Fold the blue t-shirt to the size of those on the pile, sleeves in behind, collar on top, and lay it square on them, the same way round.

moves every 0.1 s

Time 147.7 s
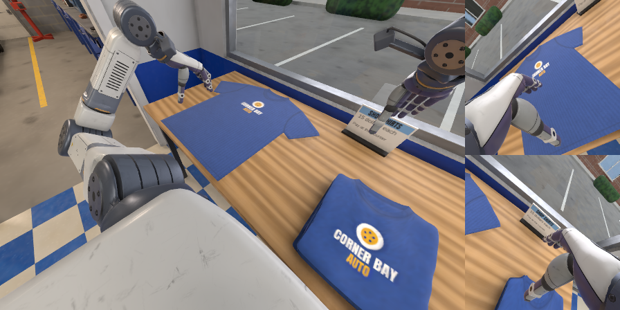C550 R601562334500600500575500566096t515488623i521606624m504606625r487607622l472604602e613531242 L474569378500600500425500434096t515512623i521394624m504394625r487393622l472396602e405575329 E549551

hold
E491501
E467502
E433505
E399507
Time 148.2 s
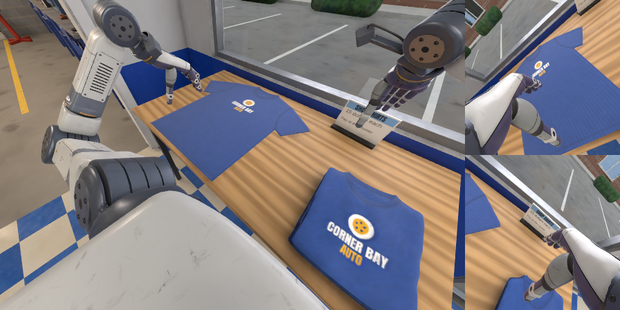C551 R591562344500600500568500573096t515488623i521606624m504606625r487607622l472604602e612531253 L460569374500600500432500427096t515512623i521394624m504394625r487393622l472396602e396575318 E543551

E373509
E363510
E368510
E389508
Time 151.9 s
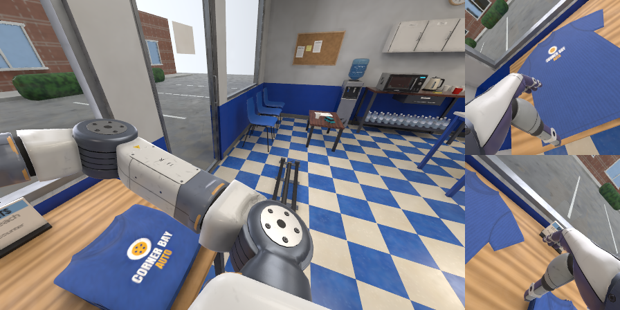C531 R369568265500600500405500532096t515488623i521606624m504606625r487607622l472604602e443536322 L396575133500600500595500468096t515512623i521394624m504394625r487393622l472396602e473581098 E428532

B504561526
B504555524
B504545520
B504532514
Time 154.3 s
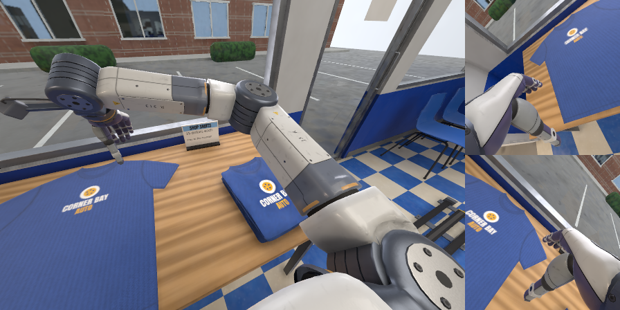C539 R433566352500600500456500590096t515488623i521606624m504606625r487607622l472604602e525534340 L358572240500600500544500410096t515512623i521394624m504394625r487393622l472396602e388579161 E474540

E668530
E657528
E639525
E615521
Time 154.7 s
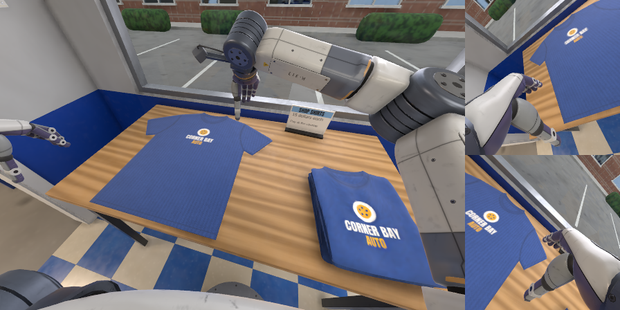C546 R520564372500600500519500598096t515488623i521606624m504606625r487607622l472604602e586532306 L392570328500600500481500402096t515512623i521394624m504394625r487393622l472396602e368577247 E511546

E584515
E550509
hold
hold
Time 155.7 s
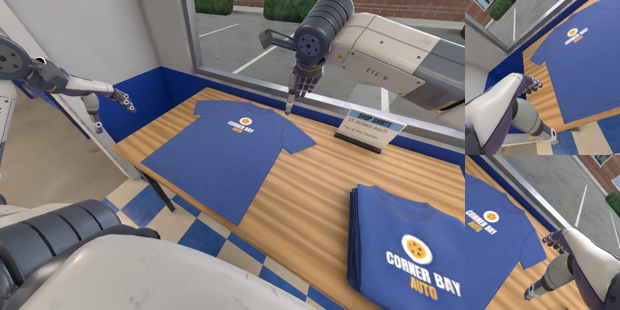C548 R551563365500600500541500591096t515489623i521604625m504605625r488605622l472603603e601531286 L417569352500600500459500409096t515511623i521396625m504395625r487395622l472397603e375576279 E524549

R499508502500501500500t500512501i500486501m500488500r500488500 L510505522t500488501i500514501m500512500r500512500l500507504
R498511503500502500500t500512500i500489500m500488500r500488500l500494503 L513507529500501500500t500487500i500511500m500512500r500512500l501506503
R498514503500502500500t500505500i500499500m500498500r500494500l501495502 L516509537500502500500i500505500m500507500r500506500l501508503
R498516503500502500500t500512500i500495500m500497500r500494500l501493502 L518511542t500488500i500505500r500506500l500507502
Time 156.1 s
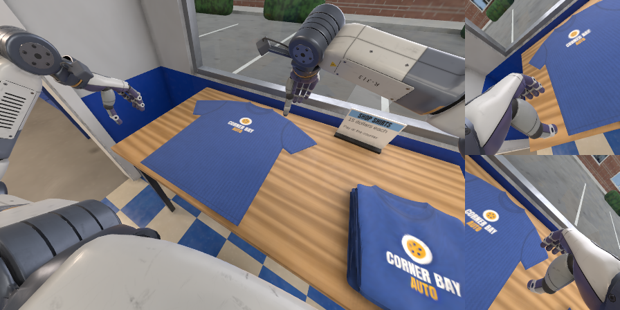C548 R550567366500600500543500590072t515504624i521590626m504591625r488589622l472593608e600533287 L423572364500600499457499410068t515494624i521411626m504411625r488410622l473409608e375570284 E524549

R498519503500502500500t500505500i500496500m500495500r500496500l500497501 L520514546501503500500t500496500m500504500r500504500l500503501
R497520503500503500500t500503500m500495500r500496500l500496501 L522516548t500494500m500502500r500504500l500503500
R497522503500503500500i500497500m500495500 L522518548501503500500t501478497i500512499m500508499
R497523503500503500500t501516499i500493500 L521518547t500494500i500503500m500502500
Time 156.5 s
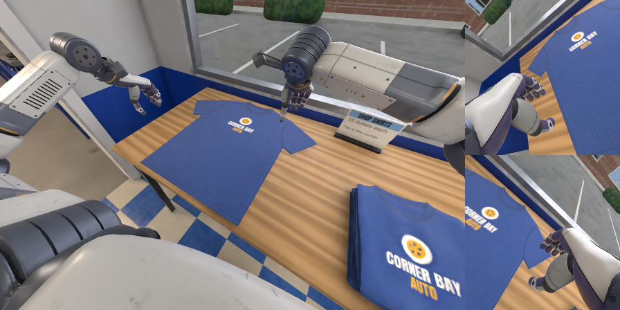C548 R550575367500600500546500589060t515510625i521585626m504585625r488585622l473588609e599536288 L431578382500600499454499411044t516478624i521421625m504417625r488415622l473413609e377559295 E524549

R497524503500503500500t500501500i500501500m500499500 L520519545501503500500t500508500i500498500
R497523503500503500500t500496500i500501500 L520520543501503500500
R498524503500503500500 L520521540501503500500
R498524502 L519522539500502499500
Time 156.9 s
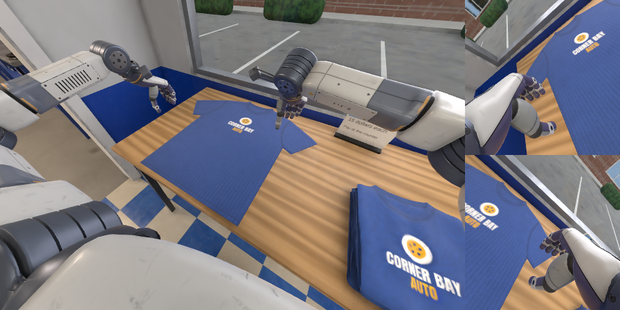C548 R549584369500600500550500587060t515510625i521584626m504585625r488585622l473587609e598540290 L438586397499600499451499413060t515490624i521416626m504416625r488415622l473413609e382546306 E524549

R498526502500502500500 L519523537501503499500
R498526502500503500500 L519523535501503499500e526477530
R498526502500503500500 L518524532501503500500e528479529
R498527501500503500500 L517524531500502500500e532479530
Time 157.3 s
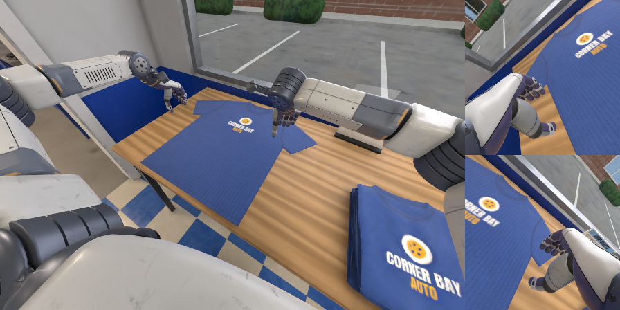C548 R548592369500600500552500585061t515509625i521584626m504585625r488585622l473587609e597545291 L444593409500600499448500415060t515491624i521416625m504416625r488415622l473413609e392537317 E524549

R499528501 L517525529500502500500e533483528
R499527501500502500500 L517525527e533488526
R499528501 L515527524501501500500e533494526
R498529501 L514528523e530502523
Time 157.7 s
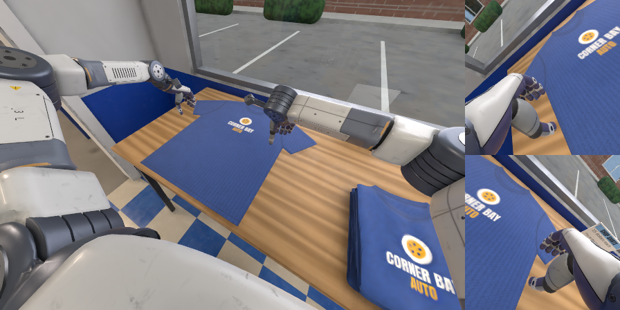C548 R547604370500600500554500584061t515509625i521584626m504585625r488585622l473587609e595550292 L451604420500600499446499416060t515491624i521416625m504416625r488415622l473413609e405532328 E524549

R498529501 L512529520e527508521
R499528501 L511528517e526508519
R500525500 L509525514e528501516
R500520500 L508521511e531495515
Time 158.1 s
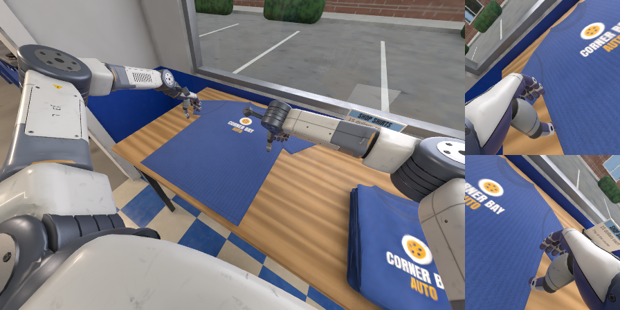C548 R547613370500600500554500584061t515509625i521584626m504585625r488585622l473587609e595556292 L454613426500600499446500416060t515491624i521416625m504416625r488415622l473413609e415535335 E524549

R500516499 L506517507e530492513
R500511500 L503512505e526492510
R500506500 L501505504e516495505
R499503500
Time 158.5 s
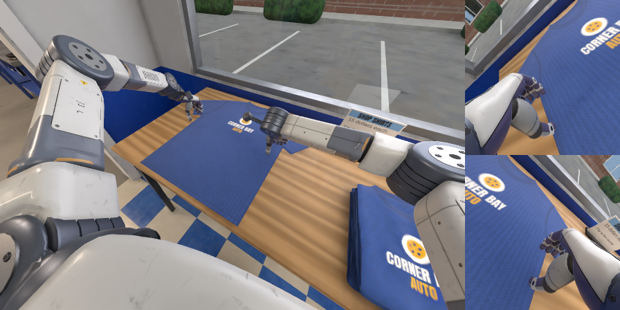C548 R547618370500600500554500584061t515509625i521584626m504585625r488585622l473587609e594558292 L456618428500600500446500416060t515491624i521416625m504416625r488415622l473413609e425532339 E524549

hold
hold
hold
L499494498
L498488496e491492494
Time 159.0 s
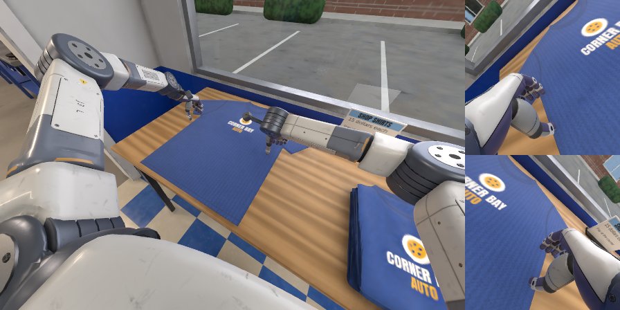C548 R547618370500600500554500584061t515509625i521584626m504585625r488585622l473587609e594558292 L456618428500600500446500416060t515491624i521416625m504416625r488415622l473413609e425531339 E524549

L496480494e486489491
L496476492e485488490
L495473492e485486488
L496474492e486487488
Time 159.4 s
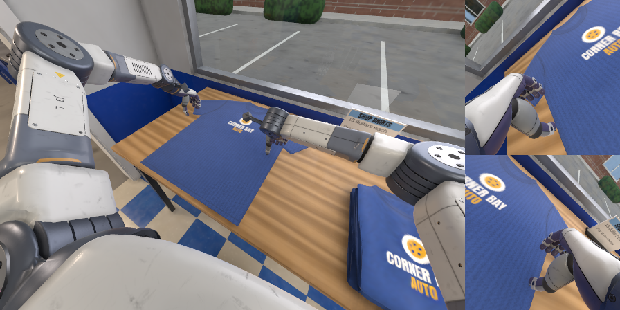C548 R547618370500600500554500584061t515509625i521584626m504585625r488585622l473587609e594558292 L454608425500600500446500416060t515491624i521416625m504416625r488415622l473413609e420527335 E524549

L496477493e486491490
L497482495e488495492
L498489497
hold
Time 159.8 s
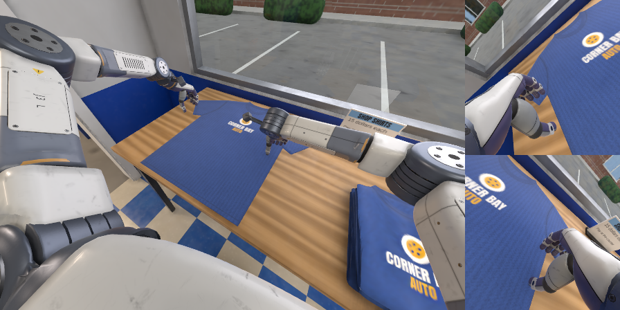C548 R547618370500600500554500584061t515509625i521584626m504585625r488585622l473587609e594558292 L453602424500600500446500416060t515491624i521416625m504416625r488415622l473413609e415525332 E524549

hold
hold
L499500500
L497498500
L493495500501499500500
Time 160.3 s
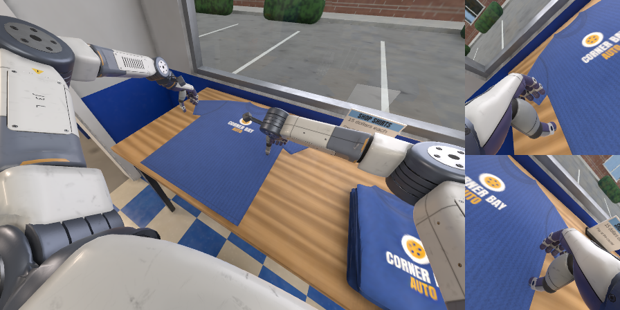C548 R547619370500600500554500584061t515509625i521584626m504585625r488585622l473587609e594558292 L453602424500600500446500416060t515491624i521416625m504416625r488415622l473413609e415525332 E524549

L488490500501498500500
L482487500502497500500
L477483499502496499500
L472481499502495499500
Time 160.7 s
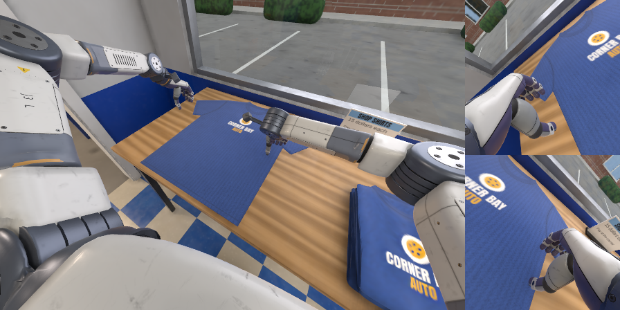C548 R547619370500600500554500584061t515509625i521584626m504585625r488585622l473587609e594558292 L447598424500600502449502414060t515491624i521416625m504416625r488415622l473413609e411523329 E524549

L468478497502495499500
L464478496502494499500
L461477494502494498500e474502479
L459479491502493497500
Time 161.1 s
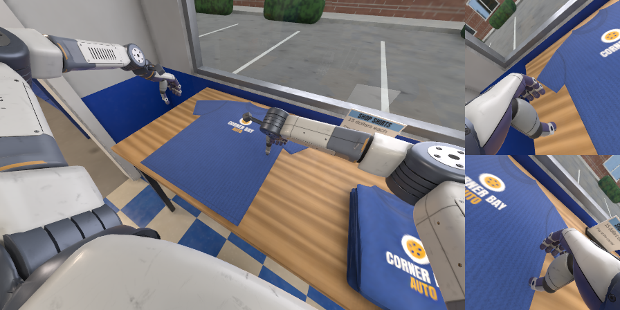C548 R547619370500600500554500584061t515509625i521584626m504585625r488585622l473587609e594558292 L434589422502600505455505411060t515491624i521416625m504416625r488415622l473413609e403522322 E524549

L459481489502493496500
L460483487502493496500
L461486486502493495500
L464491485501493494500e473517474
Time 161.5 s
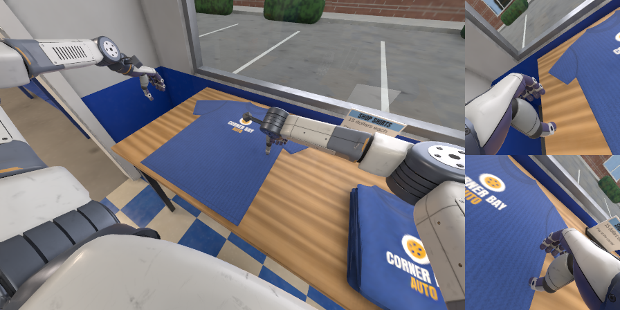C548 R547618370500600500554500584061t515509625i521584626m504585625r488585622l473587609e594558292 L419583418507599508464510407060t515491624i521416625m504416625r488415622l473413609e393524313 E524549

L469496484501494493500e474522476
L475500485500494493500e476528478
L482504486500495492500
L490507488500496491500
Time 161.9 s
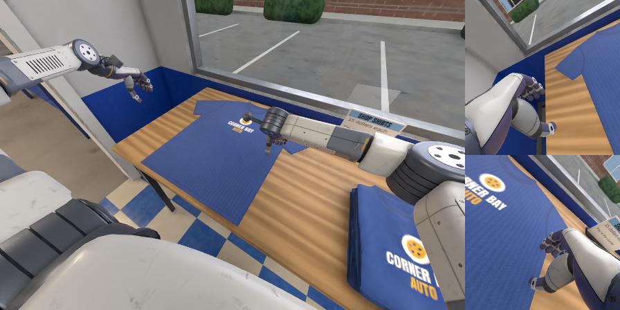C548 R547618370500600500554500584061t515509625i521584626m504585625r488585622l473587609e594558292 L410582413514598510472514405060t515491624i521416625m504416625r488415622l473413609e383534304 E524549

L497510490500498491500e487536489
L499515494499499493500e492540494
L498526496498500496500e495543498
L496534499497500499500e500545504
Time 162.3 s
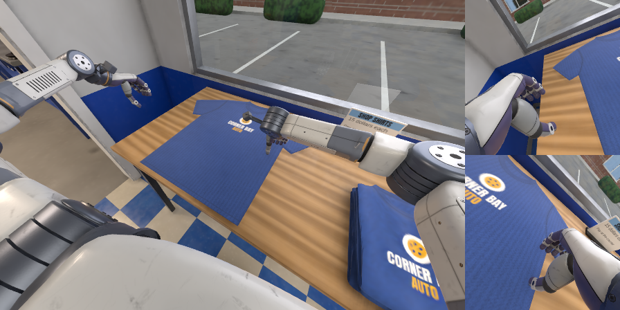C548 R547617370500600500554500584061t515509625i521584626m504585625r488585622l473587609e594558292 L408587410525596510476516404060t515491624i521416625m504416625r488415622l473413609e380547301 E524549

L502537502496502501500e505542507
L511537505495503502500e511540514
L521534508496505502500e515536519
L529529511496506503500e519532522
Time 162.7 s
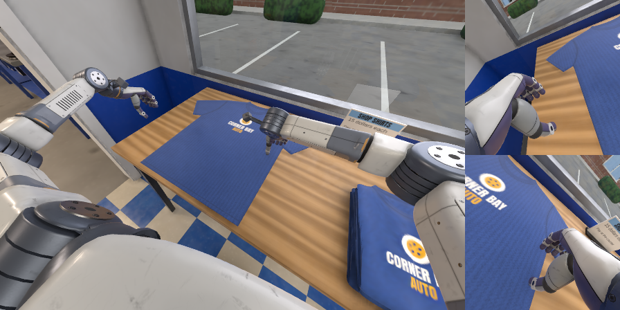C548 R547618370500600500554500584061t515509625i521584626m504585625r488585622l473587609e594558292 L412601411524597503472510404060t515491624i521416625m504416625r488415622l473413609e383564306 E524549

L534523513497507504500e522527524
L539516514498507505500e524522526
L542511515499508505500e525516526
L543506515499508505500
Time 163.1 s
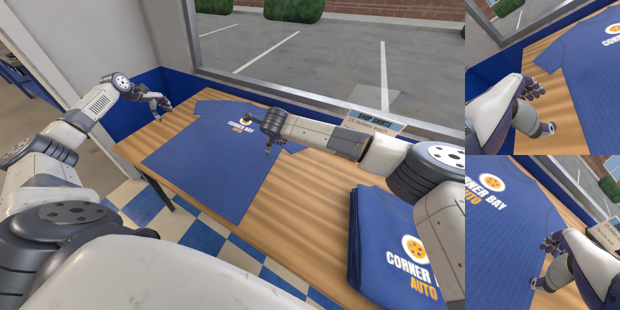C548 R547618370500600500554500584061t515509625i521584626m504585625r488585622l473587609e594558292 L423608415519598499465506407060t515491624i521416625m504416625r488415622l473413609e392572315 E524549

L542500515500508506500
L541495515501508507500
L538492513501507507500
L536489512501506506500e523497520
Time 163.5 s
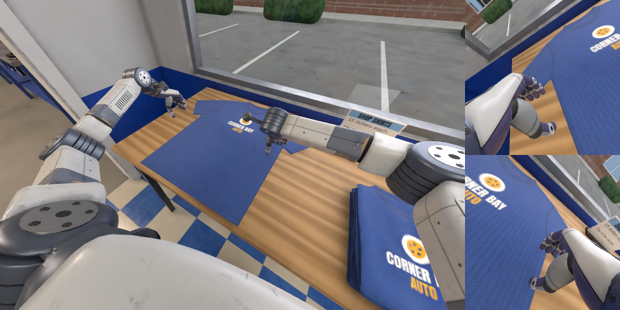C548 R547618370500600500554500584061t515509625i521584626m504585625r488585622l473587609e594558292 L440607421510599497453502412060t515491624i521416625m504416625r488415622l473413609e402575325 E524549

L531489510502505506500e520494519
L527488509502505505500e517494514
L523489507502504505500
L518490506502503504500
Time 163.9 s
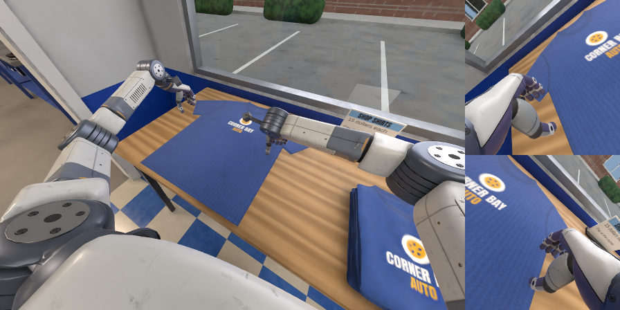C548 R547618370500600500554500584061t515509625i521584626m504585625r488585622l473587609e594558292 L450604424504600498448500414060t515491624i521416625m504416625r488415622l473413609e409573331 E524549

L513492504501502503500
L508495503501502502500
hold
hold
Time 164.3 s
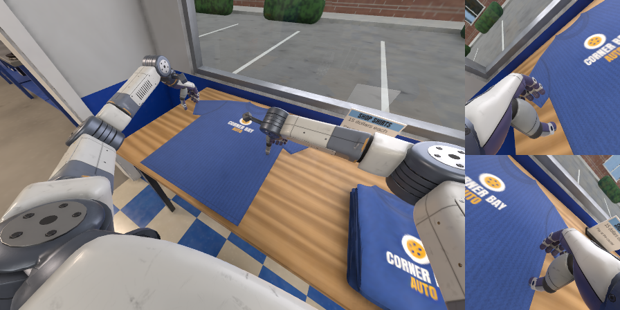C548 R547618370500600500554500584061t515509625i521584626m504585625r488585622l473587609e594558292 L455601426500600500446500416060t515491624i521416625m504416625r488415622l473413609e412572333 E524549

hold
R500501500 L500505500
R501503500 L500511501
R501506500 L501519502
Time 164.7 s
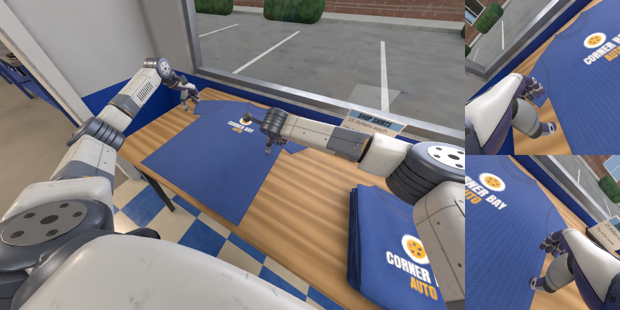C548 R547619370500600500554500584061t515509625i521584626m504585625r488585622l473587609e594558292 L455602426500600500446500416060t515491624i521416625m504416625r488415622l473413609e412573333 E524549

R501509499 L501524502
R501510499 L501527503
R501510499 L501528503
R502509500 L501528503500500499500
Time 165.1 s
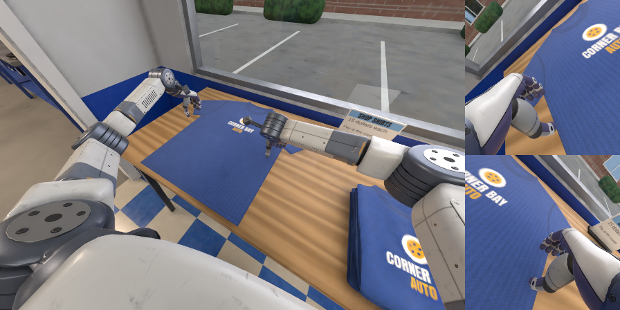C548 R547622370500600500554500584061t515509625i521584626m504585625r488585622l473587609e594560292 L455612427500600500446500416060t515491624i521416625m504416625r488415622l473413609e413577332 E524549

R502509499 L502529502
R501509499 L501528503
R501509499 L501527503
R500508500 L501523502
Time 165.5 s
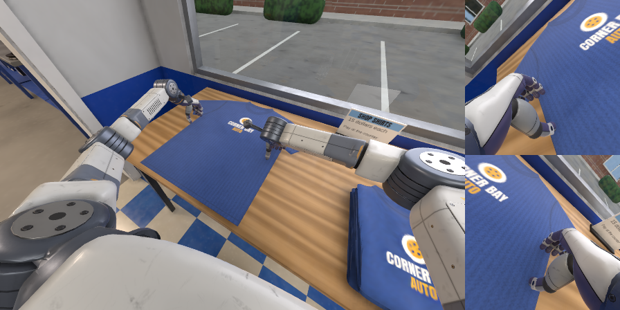C548 R548625369500600500554500584061t515509625i521584626m504585625r488585622l473587609e594562292 L455622428501600500446500416060t515491624i521416625m504416625r488415622l473413609e415581332 E524549

R501506500 L501518501
L500509501
hold
L500500500
hold
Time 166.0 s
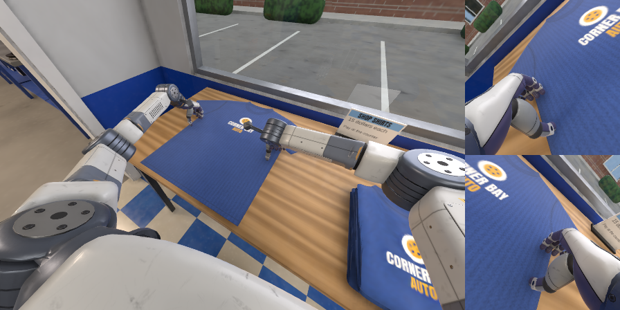C548 R548627369500600500554500584061t515509625i521584626m504585625r488585622l473587609e594563292 L455627429501600500446500416060t515491624i521416625m504416625r488415622l473413609e416582332 E524549

hold
R500501500 L500501500
L500502500
R500502500 L500503500
R500503500 L500504500
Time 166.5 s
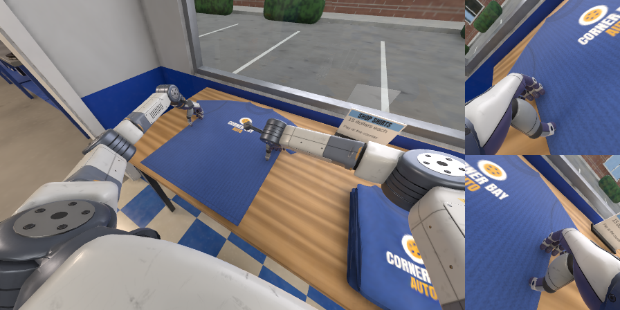C548 R548627369500600500554500584061t515509625i521584626m504585625r488585622l473587609e594563292 L455628429501600500446500416060t515491624i521416625m504416625r488415622l473413609e416582331 E524549

R500504500 L500504500
R500504500 L500504500
R500504500 L501503500
R500504500 L501504500
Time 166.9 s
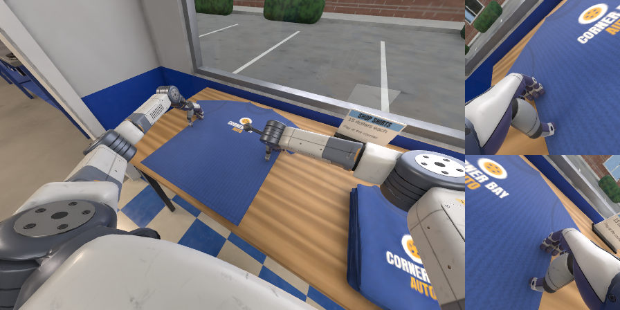C548 R548629369500600500554500584061t515509624i521584626m504585625r488585622l473587609e594563292 L456629429501600500446501416060t515491624i521416625m504416625r488415622l473413609e417583332 E524549

R500504500m500499500 L500505500
hold
hold
L500505500
R500504500 Lt500500501
Ri500500499
Rt499500500
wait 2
Rt500506500i500496501m500498500r500494500l500493500 Lt501494500i500504500m500502500r500506500l500506500
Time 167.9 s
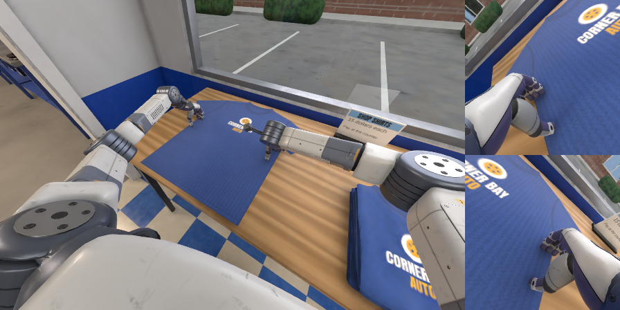C548 R548629370500600500554500584061t515509624i521584625m504585625r488585622l473587609e594564292 L456629429501600500446501416060t515491625i521416625m504416625r488415622l473413609e417583332 E524549

Rt501519498i500490500m500495499 Lt502476496i500513499m500507499
Rt502530495i500484499m500492499r500495500 Lt503460490i500522497m500512498
Rt502526495i500485498m500491499r500495500l500496500 Lt503461488i500522496m500514498r500506500l500505500
R500504500t501513497i500491499m500495500l500497500 Lt502480492i500513497m500508499
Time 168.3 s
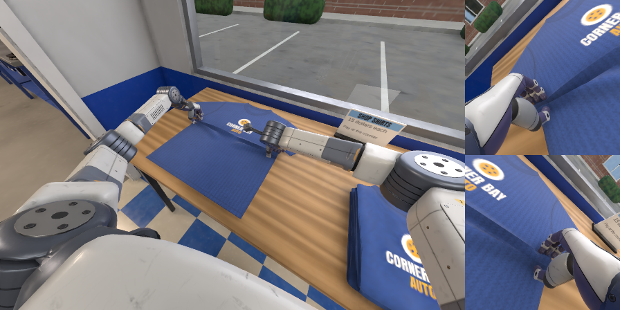C548 R548629370500600500554500584024t517535621i521571624m504576624r488578622l473580609e594564292 L456629429501600500446501416009t517456617i521434623m504428623r488422622l473420609e417583332 E524549

Rt499494502i500501501m500500501r499500500l499500500 Lt499508503i500498501m500499501r500501500l500500501
Rt498480504i500509501m500505501r500504500l500504500 Lt497529508i500487502m500491502r500496500l500495500
Rt498477504i500511501m500506501r500505500l500505500 Lt497533508i500484502m500489502r500495500l500495500
R500504501t499481502i500511501m500505501 Lt498529504i500485501m500490501
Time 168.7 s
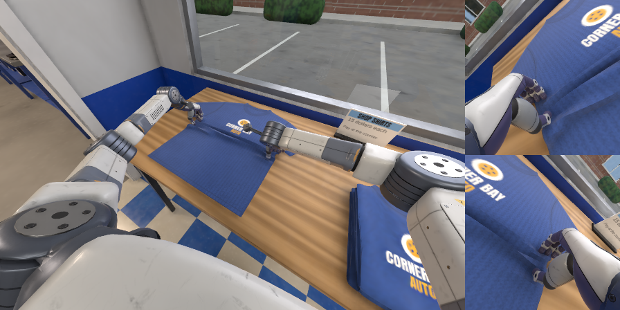C548 R548629370500600501554499584039t515523624i521576625m504578625r487580622l473582610e594564292 L456629429501600501446501416035t515475623i521426625m504424625r488421622l472418609e417583332 E524549

Rt500486501i500508501m500504501r500501500 Lt499521501i500489501m500493501
Rt500489500i500505500 Lt500516500i500493500r500499500
Rt500492500 Lt500512500i500496500
Rt500506500i500498500m500499500r500495500l500495500 Lt501492500i500502500m500500501r500504500l500504500
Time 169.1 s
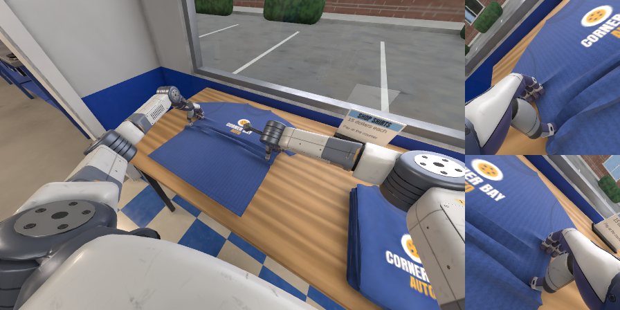C548 R548629370500600500554500584057t515510624i521582625m504581625r487581622l473583609e594564292 L456629429501600500446501416061t515493624i521416625m504418625r488419622l472417609e417583332 E524549

R500504500t501523497i500490499m500495499 Lt502472497i500512500m500505500
Rt503539491i500482497m500490498 Lt503457489i500521497m500510498
Rt504542485i500478495m500488497r500497500l500498500 Lt504457484i499523495m500513497r500502500l500502500
Rt502524491i500484497m500489499r500494500l500494500 Lt502476491i499517496m500511498r500506500l500506500
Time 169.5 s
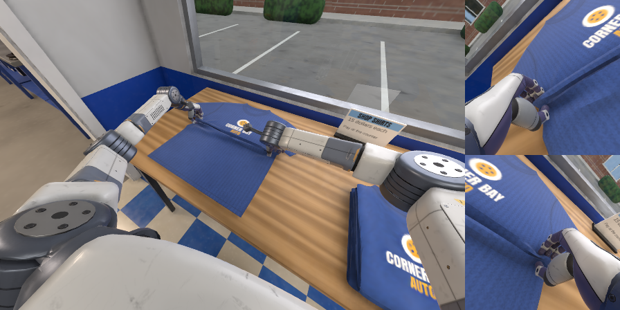C548 R548629369500600500554500584018t517539619i521569623m504573624r487576622l473578609e594564292 L456629429501600501446501416015t517459618i521431624m504426624r488423622l472421609e417583332 E524549

Rt500504500i500492499r500491500l500491500 L499504500t500498501i500508499m500507500r500509500l500509500
R499503500t499493505i500497500m500497501r500492500l500491500 Lt499506505i500504500m500503501r500509500l500509500
Rt499490506i500499501m500498501r500493500l500493500 Lt499510505i500502500m500501501r500507500l500507500
R499504500t499490505r500495500l500495500 L499505500t498510505i500501501r500505500l500505500
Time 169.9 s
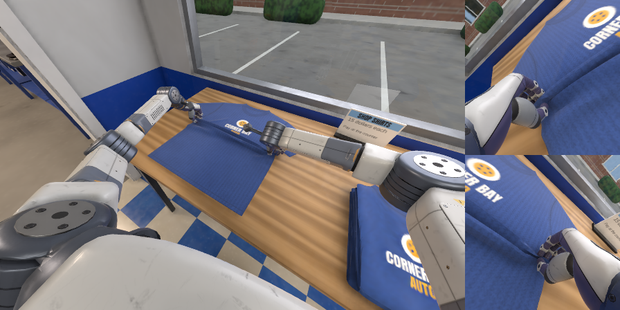C548 R548629370500600500554499584004t517545619i521562623m504565624r487566622l473567610e594564292 L456629429501600501446501416005t517456619i521436623m504434623r488434622l472432609e417583332 E524549

Rt499490504i500502501 Lt499509504i500499501m500500501
Rt499491503i500503501m500501501r500499500l500499500 L499506500t499507502i500498501m500499501r500501500l501500500
Rt499488503i500506501m500504501r500505500l500505500 L499506500t499510502i500495501m500496501r500495500l500495500
R500505500t499483503i500510502m500508501r500510500l500510500 Lt499516502i500491501m500493501r500490500l500490500
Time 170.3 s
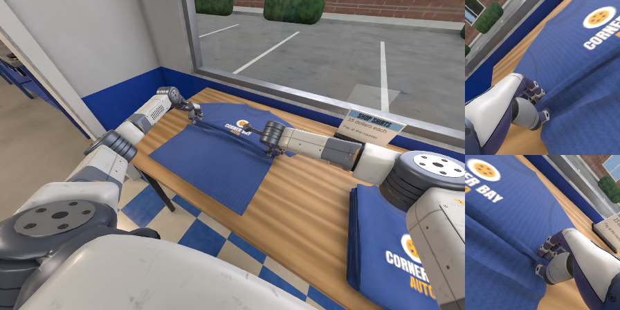C548 R548629370500600501554499584013t516537622i521564624m504566624r487564622l473566610e594564292 L456629429501600501446501416015t515465622i521436624m504434624r488435622l473433609e417583332 E524549

Rt499482502i500510501m500508501r500511500l500510500 Lt500516502i500490501m500492501r500490500l500490500
Rt499483502i500509501m500507501l500507500 Lt500515502i501491501m500493501
R500505500t499484501i500507500 Lt500512501i501493501m500495501
Rt499485501i500506500m500504500 Lt500511501
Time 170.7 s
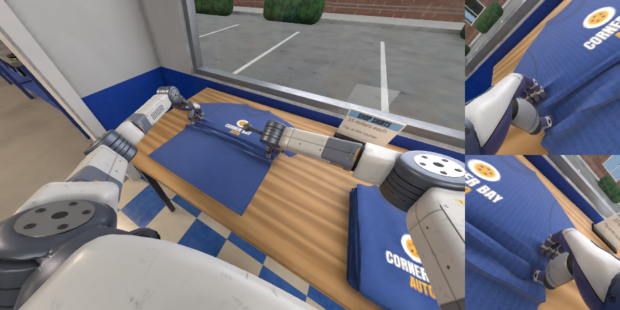C548 R548629370500600500554500584035t516524624i521573625m504573625r487575622l473576610e594564292 L456629429501600501446501416037t515478624i521425625m504425625r488426622l473423609e417583332 E524549

Rt499487501 L499506500
Rt500503500i500498500m500499500r500494500l500494500 Lt500496500i500502500m500501500r500505500l500505500
Rt501519497i500489499m500494499 Lt501481497i499509499m500504499
Rt503534490i500482496m500490498 Lt503467491i499517497m500508498
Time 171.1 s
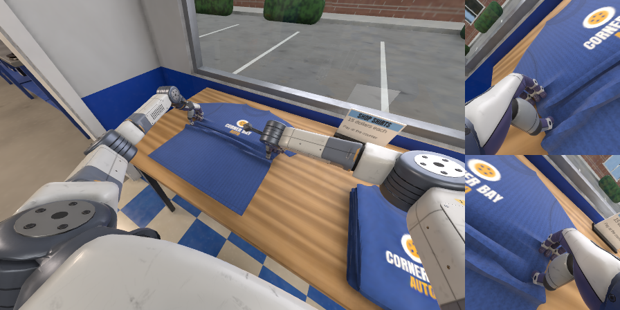C548 R548629370500600500554500584033t515525623i521572625m504573625r487570622l473572610e594564292 L456629429501600500446501416035t515476624i521427625m504426625r488429622l472427609e417583332 E524549

R500504501500500500500t504538485i500480495m500489497 Lt504464486i499519494m500510497r500502500l500502500
Rt503523490m500491498r500496500l500496500 Lt502478491i500514496m500509498r500504500l500504500
R499502500t500505499i500493499m500496500r500495500l500495500 Lt500496500i500506499m500504500r500505500l500506500
R500503500t500497503i499495500m500498501r500494500l500494500 Lt499503502i500503500m500501501r500505500
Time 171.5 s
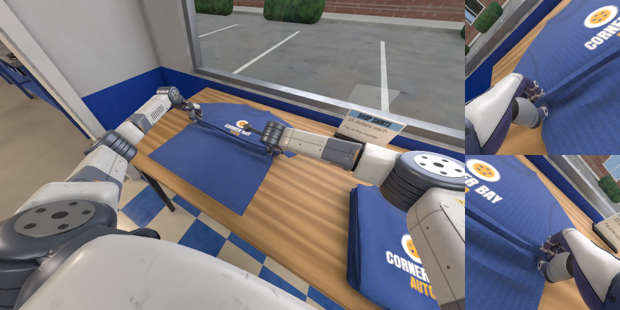C548 R548629370500600500554500584000t517549617i521562623m504563623r487566622l473568610e594564292 L456629429501600501446501416002t517453618i521437623m504435623r488434622l472432609e417583332 E524549

R500504500t499493504i499497500m500499501r500495500l500495500 Lt499506503i500502500m500500501r500504500l500504500
Rt499492504i500498500r500496500 L499505500t499507503i500501500m500500501r500503500l500503500
Rt499492504i500500501m500500501r500497500l500497500 Lt499507503i500500501r500502500
Rt500494502i500501501r500499500l500499500 L499506500t499506502i500499501m500499501
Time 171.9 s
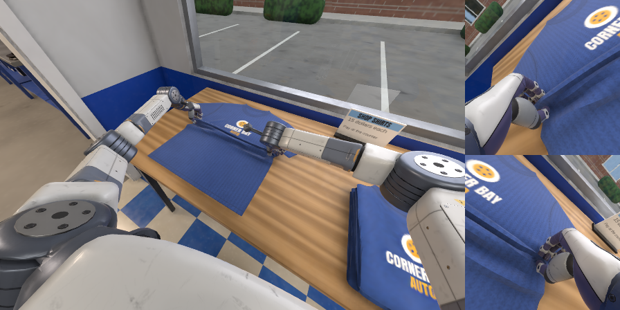C548 R548629370500600501554499584005t516542621i521561624m504562624r487560622l473562610e594564292 L456629429501600501446501416009t516460622i521438624m504436624r488438622l472436609e417583332 E524549

Rt499491502i500504501m500503501r500503500l500503500 Lt499508502i500497501m500498501r500497500l500497500
Rt499487502i500506501m500505501r500507500l500508500 L499506500t499511502i500495501m500496501r500494500l500494500
Rt499487502i500507501m500505501r500508500 Lt500511502i500494501r500494500l500494500
Rt500487502i500507501m500505501l500505499 Lt500511502i501494501m500496501r500496500
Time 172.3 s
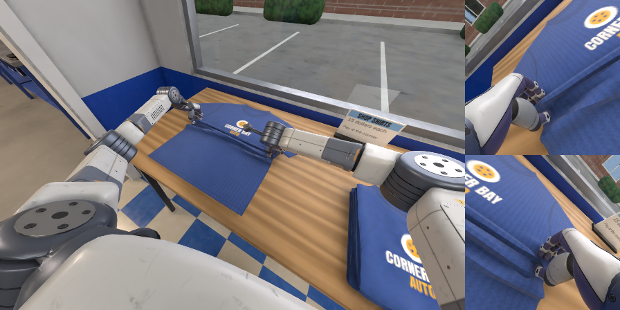C548 R548629370500600501554499584018t515533623i521564625m504566625r487566622l473569610e594564292 L456629429501600501446501416019t515468623i521435624m504433624r488433622l472431609e417583332 E524549

Rt500489502i501506501m500504501 Lt500510501i501495501
R500505501t500490502m500504501l500501500 L500506500t500509501i501496501m500498501
Rt500490502i501504501 Lt500509501i500496501
R499505500t500501500i500499500m500499500r500494500l500494500 Lt500496500i500501500m500501500r500505500l500505500
